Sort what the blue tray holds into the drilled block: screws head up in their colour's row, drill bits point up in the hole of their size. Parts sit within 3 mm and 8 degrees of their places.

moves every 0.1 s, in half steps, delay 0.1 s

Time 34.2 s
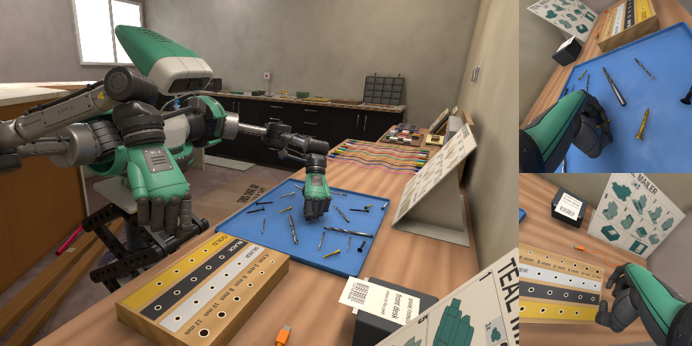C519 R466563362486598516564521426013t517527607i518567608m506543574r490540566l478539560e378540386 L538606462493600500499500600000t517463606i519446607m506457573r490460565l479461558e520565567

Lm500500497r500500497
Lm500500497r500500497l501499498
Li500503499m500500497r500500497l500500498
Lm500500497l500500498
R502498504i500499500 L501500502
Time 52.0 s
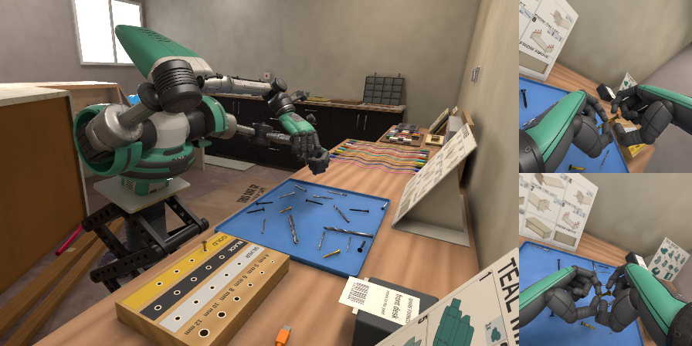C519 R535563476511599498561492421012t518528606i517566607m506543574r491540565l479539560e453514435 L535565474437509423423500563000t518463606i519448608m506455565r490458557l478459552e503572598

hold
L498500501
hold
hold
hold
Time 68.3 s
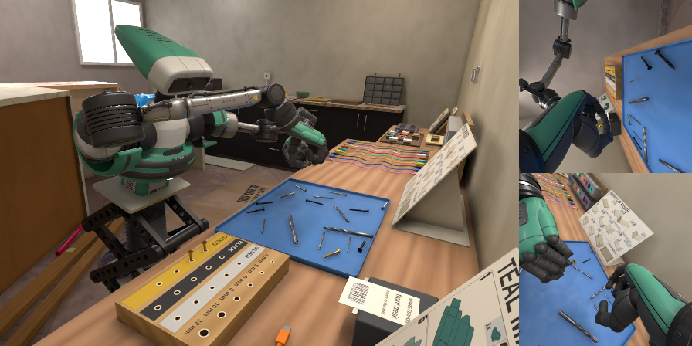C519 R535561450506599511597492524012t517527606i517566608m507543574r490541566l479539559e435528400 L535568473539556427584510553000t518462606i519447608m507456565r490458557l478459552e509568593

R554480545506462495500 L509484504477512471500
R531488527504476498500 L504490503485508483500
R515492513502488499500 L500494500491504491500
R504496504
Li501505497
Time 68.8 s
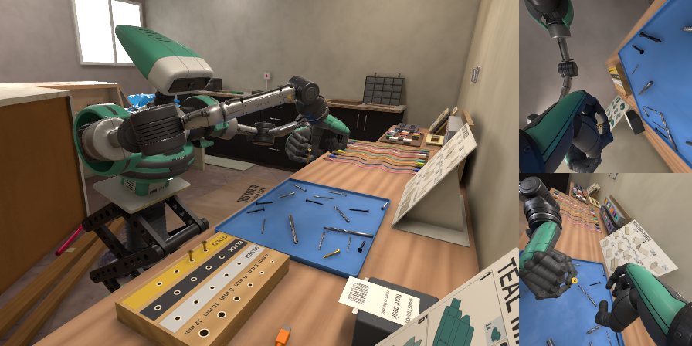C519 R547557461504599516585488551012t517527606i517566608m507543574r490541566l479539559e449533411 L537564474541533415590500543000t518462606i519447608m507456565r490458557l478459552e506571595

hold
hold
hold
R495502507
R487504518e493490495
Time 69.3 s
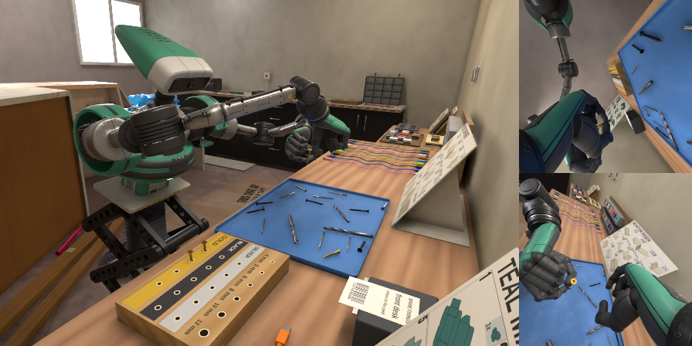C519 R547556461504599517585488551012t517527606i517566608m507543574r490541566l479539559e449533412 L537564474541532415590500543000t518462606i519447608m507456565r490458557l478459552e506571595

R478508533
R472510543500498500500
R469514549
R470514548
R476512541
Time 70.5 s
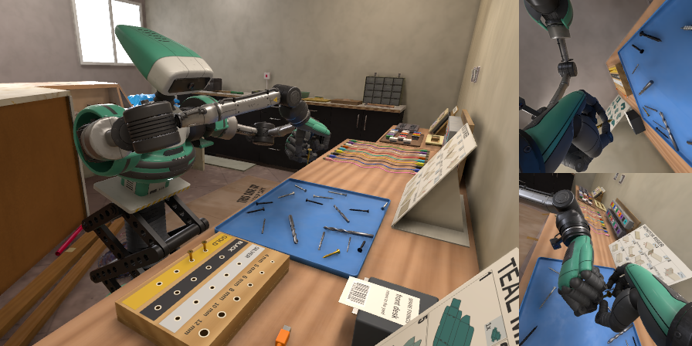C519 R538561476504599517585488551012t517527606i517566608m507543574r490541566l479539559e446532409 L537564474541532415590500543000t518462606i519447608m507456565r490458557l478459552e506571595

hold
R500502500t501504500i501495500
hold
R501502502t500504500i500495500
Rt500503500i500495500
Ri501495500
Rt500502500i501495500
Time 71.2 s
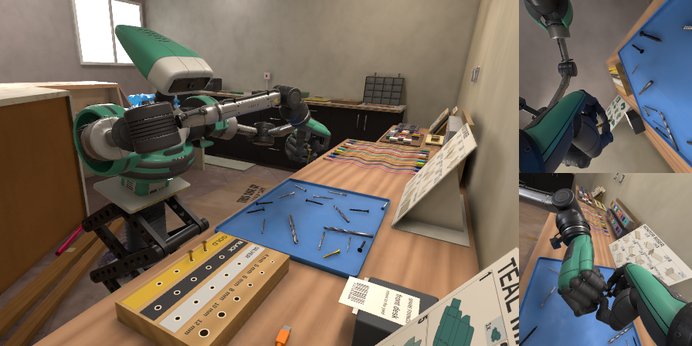C519 R538562476504599517585488551004t518532606i518560608m507543574r490541566l479539559e447532409 L537564474541532415590500543000t518462606i519447608m507456565r490458557l478459552e506571595

Rt500503500i501495500
Rt500503500i500495500
Rt500503501i500495500
Rt500503500
Rt500500499i500499499
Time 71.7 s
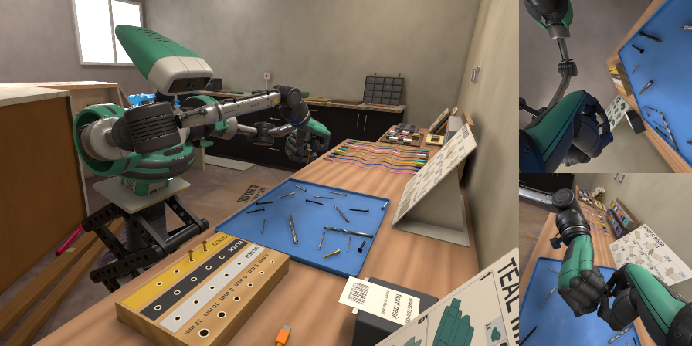C519 R538562476504599517585488551000t518535607i519553609m507543574r490541566l479539559e447532409 L537564474541532415590500543000t518462606i519447608m507456565r490458557l478459552e506571595

Rt500501498i500498498m500500498r500500498l500501498
Rt500503498i501496497m500500497r500500497l500500497
Ri501496498m500500497
Rm500500497r500500497l501500498
Ri500497499m500500497l501501498 Lt500499500i501503498
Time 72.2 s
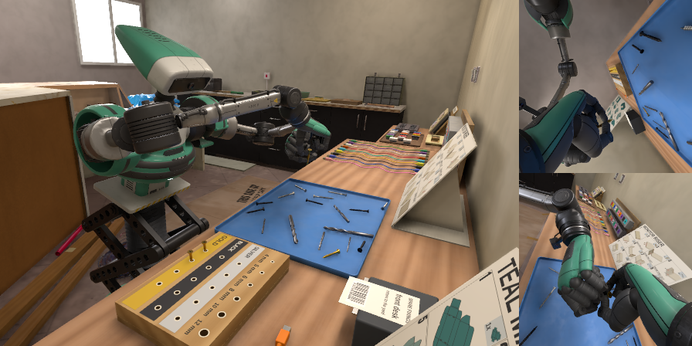C519 R538562476504599517585488551000t517536606i519552608m507543571r490541563l479539557e447532409 L537564474541532415590500543000t518462606i519447608m507456565r490458557l478459552e506571595

Rr500501498 Lt499500500i500501500
Rl500501499 Lt500501500i500499500
Lt500502500i499498500
Lt500503500i499497500
Lt500503500i499497500
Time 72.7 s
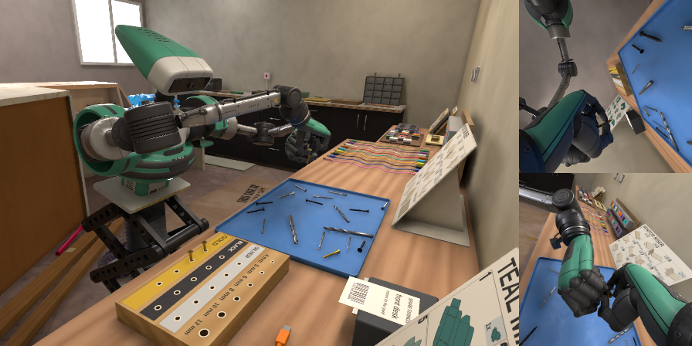C519 R538562476504599517585488551000t517536606i519552608m507543568r490541561l479540555e447532409 L537564474541532415590500543000t518464607i519446609m507456565r490458557l478459552e506571595

Lt500508500i499490499m500501503r500501502l500501502
Lt500508501i499490499m500502504r500501504l501502503
Lt500505500m500501507l501502506
Lm499500506
Lm499499505r500500502
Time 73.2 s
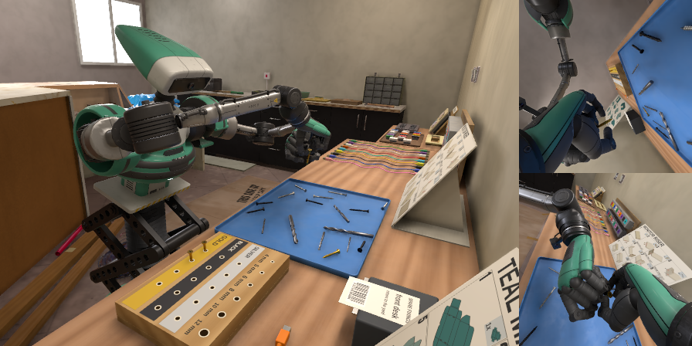C519 R538562476504599517585488551000t517536606i519552608m507543568r490541561l479540555e447532409 L537564474541532415590500544011t518472607i517435608m507457570r490459561l479461556e506571595

Lr500500502l500500502
R499500498 L497498504r500500502
R501498493 L496496509r500500502
R504496489 L493492517r500500502e491484518
R504496485 L489490523
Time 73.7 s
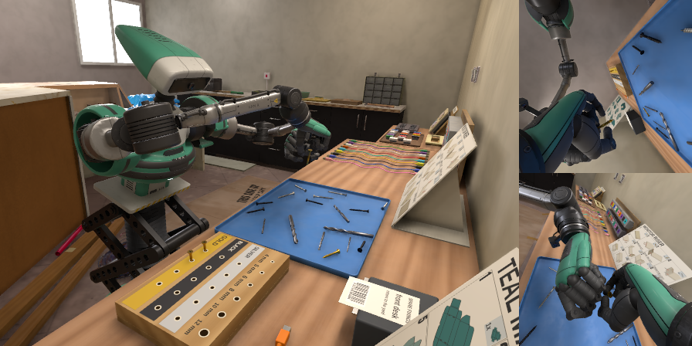C519 R539562475504599517585488551000t517536606i519552608m507543568r490541561l479540555e447532409 L537564475541532415590500543012t518472607i517434608m506457574r490459564l479461559e505571596

R497498477500504500500 L490492525501500502500
R487502464498508501500e476494478 L491496522504500503500r500501501
R468506444496516500500e454486462 L498502519507498510500
R447510424496524500500e430486445 L504508513512498516500
R426516405494530501500e409488434 L514520506519496524500
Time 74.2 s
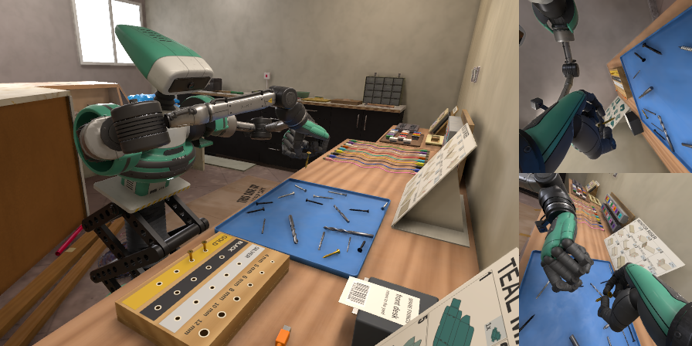C519 R535562466505599514589489545000t517536606i519552608m507543568r490541561l479540555e442531405 L535563480540537416590503544012t518472607i517434608m506457574r490460566l479461559e502567601

R416520390494534501500e390492436 L521528501524494530500
R410520382492538502500 L524530499526492534500
R407522381492540502500 L525532501528490533500
R407522381492540502500t501503499 L525534501529488532500
R408522378492538502500i501496497m500501499r500500499l500500499e381522472 L525532501531488531500
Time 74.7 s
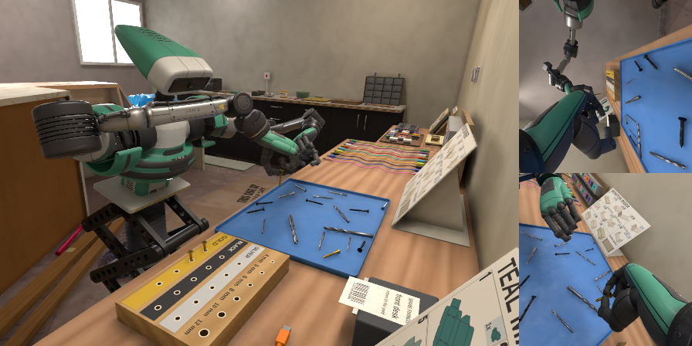C519 R514567438509599507598490516000t517536606i519552608m507543568r490541561l479540555e415530390 L540571481532563429584516551012t518472607i517434608m506457574r490460566l479461559e507568595

R407522376491538504500 L525532501533488530500e526494462
R408522378491538504500m500500498 L525532501532488529500
R408520378490540503500 L525530501531486527500
R408524378490540503500 L524532499534486528500
R410524377490540503500 L523532497535484525500
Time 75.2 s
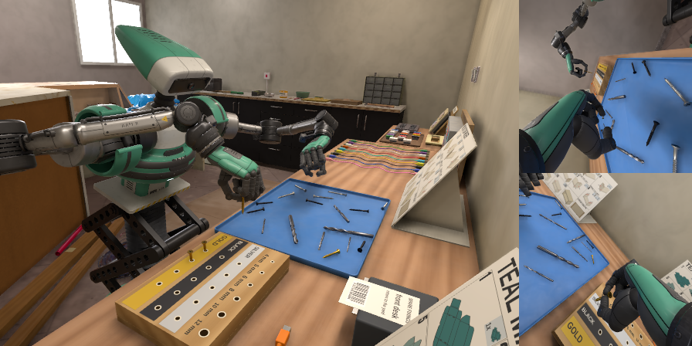C519 R492573408509600497598491483000t518535606i519552608m507544566r490541560l478540554e386539385 L546580482519586452573520565012t518472607i517434608m506457574r490460566l479461559e513567586

R413522378492538502500 L525532496535484525500
R419520391492536502500 L524532499534482523500
R429518406493530504500 L524532499535482521500
R447518430495522503500 L522532500534482519500
R468518453496514502500t500503499i500497498m500500501 L521530498533482517500
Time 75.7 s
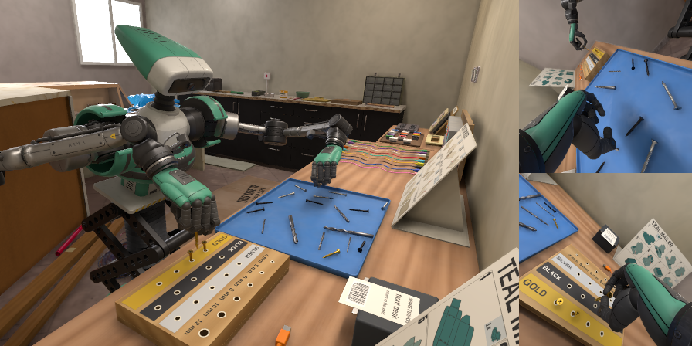C519 R472578381506599489589490456000t518535606i519552608m507544566r490541560l478540554e365550390 L552589483504598482559512580012t518472607i517434608m506457574r490460566l479461559e518566574

R484520477496508502500i500497499 L520526499529482514500
R494520492 L517520498525486510500
R497518499l500500501 L511514499517490507500
R500514500500500500500 L504508500
R500508500 L502502499503496501500
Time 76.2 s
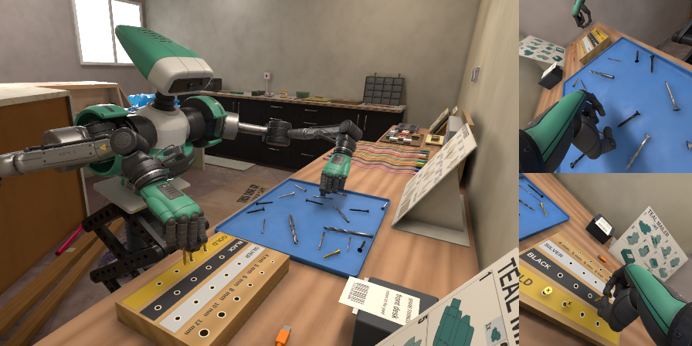C519 R469583376504599487587490452000t518536606i519552608m507544567r490541560l478540554e361553392 L556595483494600503548501588012t518472607i517434608m506457574r490460566l479461559e520564564

L500500500
hold
hold
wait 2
R496500504 L496502502t500499500i500501500
R491502509502500499500 L492506506t500497499i500503499m500500499r500500499l500500499e499496512
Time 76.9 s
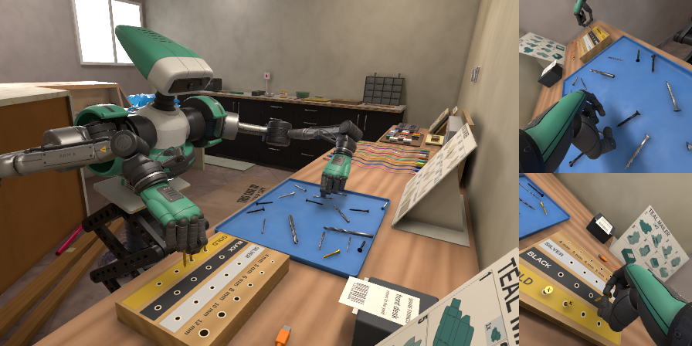C519 R469584376505599487587490452000t518536606i519552608m507544567r490541560l478540555e361553392 L556595483494600503547500588012t518472607i517434608m506457574r490460566l479461559e520564563

R483506515 L487514509t500498500i500502500m500500501r500500501l500500501
R478508518501500497500 L482520513t500499499i500502499r500499500l501500500
R478510518501500497500e477520516 L480530514t500497499i500503499m500500498r500499498l501499498
R482510513 L484532512500498500500t500501500i500501500m500499500r500501500l501500500
R489510510502500499500 L488532508t500499499i500503499m500500499r500500499l500500499
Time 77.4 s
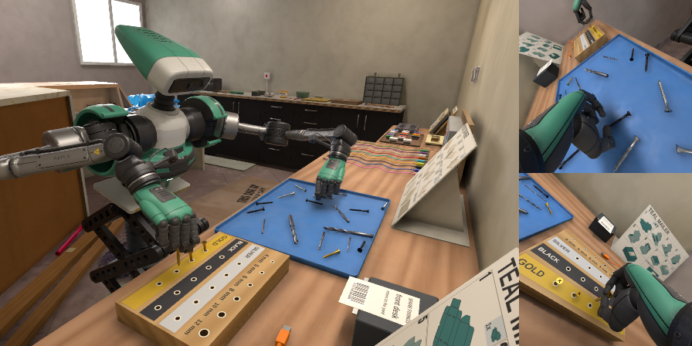C519 R464586380506599488587489452000t518536606i519552608m507544567r490541560l478540555e356555394 L552600486494600503547500588007t518469606i518437607m506457573r490459565l479461558e519565568

R494508505 L494528505t500500501i500500501m500500502r500500502l500500501
R496512500 L496524502t500499500i500502500m500500501r500499500
R498514496 L498518501t500500501i500500501r500500501l500500501
R499514494
R502510495
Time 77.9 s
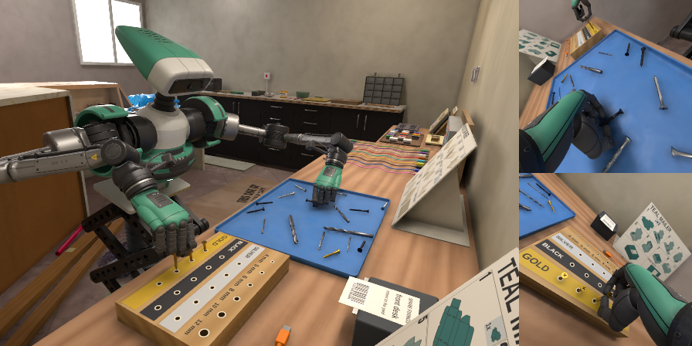C519 R463589380506599489587489451000t518536606i519552608m507544567r490541560l478540555e354557396 L551606486494600503547500588006t518469606i518438607m506457574r490459566l479461559e518568571

R501512497 Li500499501
R500514500
R500512500 Lm500500501
Li499498501
hold
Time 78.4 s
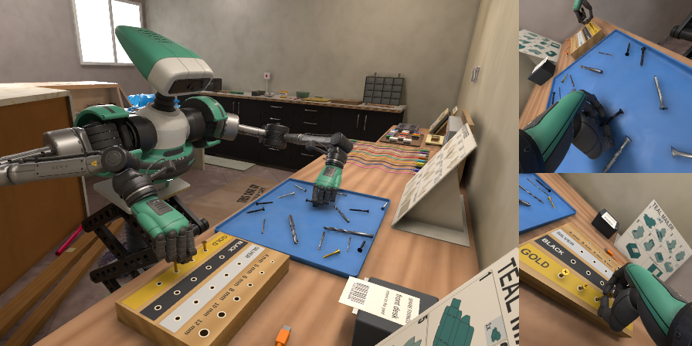C519 R463592380506599489587489451000t518536606i519552608m507544567r490541560l478540555e354557396 L551606486494600503547500588006t518469606i518438607m506457574r490460566l479461559e518568571

R501498502
hold
R500502500 Lt500496501i500504501
R500508500
R500516500 Lt500496500
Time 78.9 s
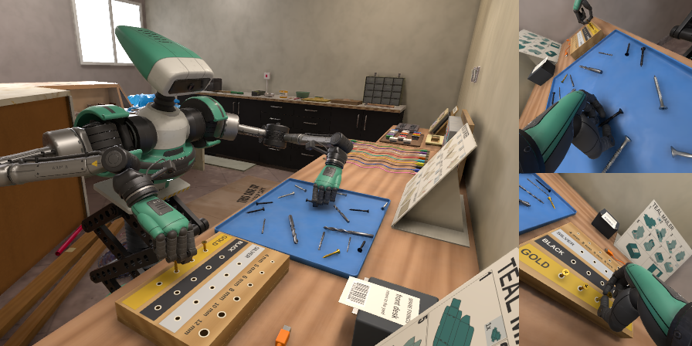C519 R463592380507599489587489451000t518536606i519552609m507544567r490541560l478540555e354557396 L551606487494600503547500588004t518467606i518439607m506457574r490460566l479461559e518568571

R501522502 Li501505500
R500522500 Lt500498500
R500518500 Li501504500
R500512500 Lt500498501i500504501
Li500504501
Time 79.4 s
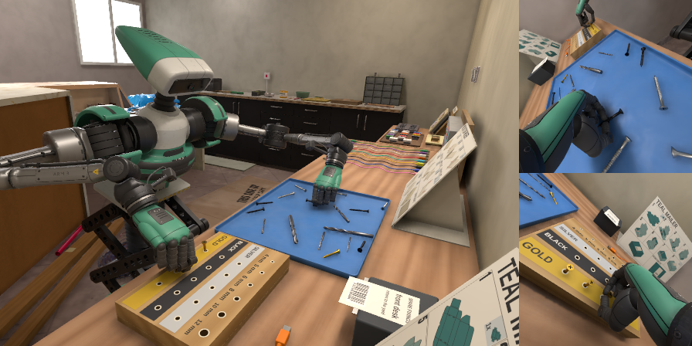C519 R463596380507599489587489452000t518536606i519552608m507544567r490541560l478540555e353557396 L551606487494600503547500588000t518463606i519445607m506457574r490460566l479461559e518568571

Lt500501500i499500500
Lt500499498i500501498m500500498r500500498l500500498
Ri501496497 Lt501498498m500500497r500500497l501500497
Ri501497498 Lt501497499i501503499m500500497
Rt500501500i500499500 L500498500m500500497r500500497l501499497
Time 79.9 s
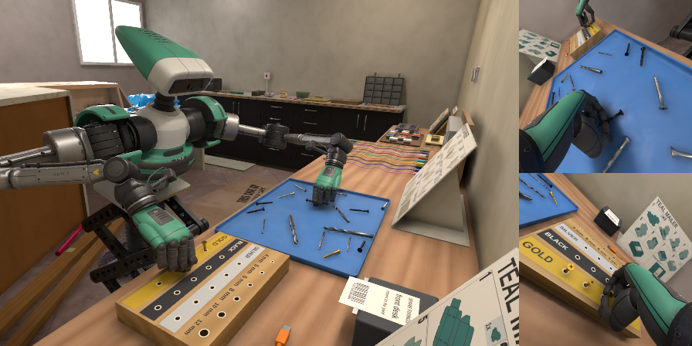C519 R463597380507599489587489452000t518536606i519552608m507544567r490541560l478540555e353557396 L551606487494600503547500588000t517463605i519446606m506457572r490460564l479461557e518568571

Rt500499500i500500501 L501492502i500503500m500500497r500500497
R500502500t500498500i499501500 L500484500
R499500498t500497500i499502500 L502474499i500503499m500500497r500500497l500500498
R499492498t500497501i499503500 L499468498499498503500
R500484500t500494501i499508500m500500501r500500501l500500501 L497468499498494505500t500496498m500500497r500499498l500499498
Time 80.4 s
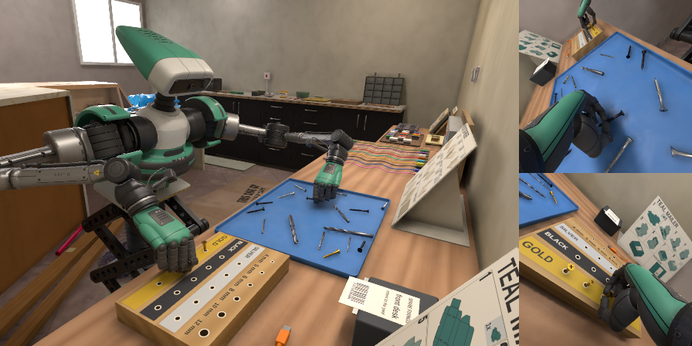C519 R463597380506599489587489452000t517534606i519554608m507544567r490541560l478540555e353557396 L551602487494600503547500589000t518462606i519446608m506457568r490460560l479460554e519567571

R502476504t500492500i499512499m500500502r500499503l500499502 L496468496495484512500e498488510
R504474507t500495500m499501504r500499505l501499503 L495466494489476519500
R515470522502502499500t500499500m499500505l501499503 L491464491485464528500i501504498m500499498r499499499
R529468539504506498500m500500505 L487464491482458536500
R550462569504510498500r500500502l500500502 L486460489480454541500
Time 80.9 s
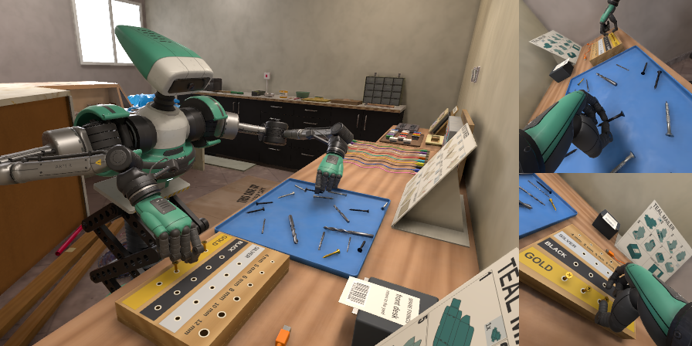C519 R465591382507599490586489451013t517527606i518566607m506544572r490540564l479539558e355556395 L548594485479597492527513595000t517462606i519446608m506456565r490459558l479459553e518566574

R566458592505512497500 L486460489480454546500
R583452613505514497500e624432454 L486462489481456547500e490508525
R589448621508516498500e648414465 L487462491482458549500e480506541
R592444626507516496500e662404484 L484462490483458551500e478504542
R590448627508516498500e666412507 L482468491485460555500e478506542
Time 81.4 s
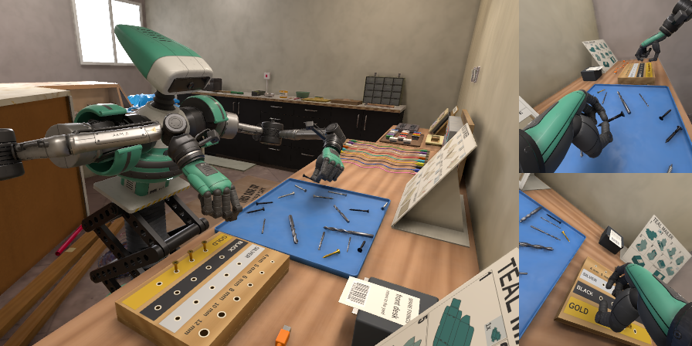C519 R483579407508600494579490440012t517528606i518566607m507544574r490540566l478539560e380542386 L544583481451580465482530594000t517462606i519446608m506456564r490458558l479459553e514568583

R593444628509516496500e665416532 L483462488483464555500e478502538
R591446629509518496500e658422553 L483464488484466557500
R591446629507516496500 L483464488484466557500
R591446629507516496500 L481466489485468559500
R588448624507514496500e624456597 L481466489486472556500t501497499r500499499
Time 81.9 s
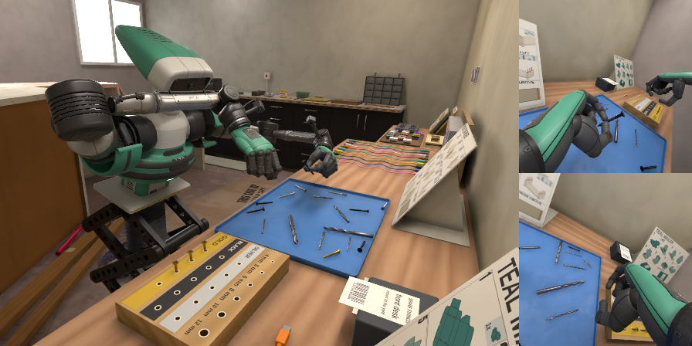C519 R506566439509600499570492429012t517528606i518566607m507544574r490540566l478539560e419522394 L539573477435544438441522578000t517462606i519446608m506456564r490458558l479459553e508569593

R582452616507514496500e604464600 L481470489486476554500e480506523
R568460596506512495500e578474591 L484474490488480544500e482512518
R550472573504510496500e555486571 L487482493491484536500e486516512
R530482543 L491486496495490521500e490512507
R515490522 L496492496496496511500
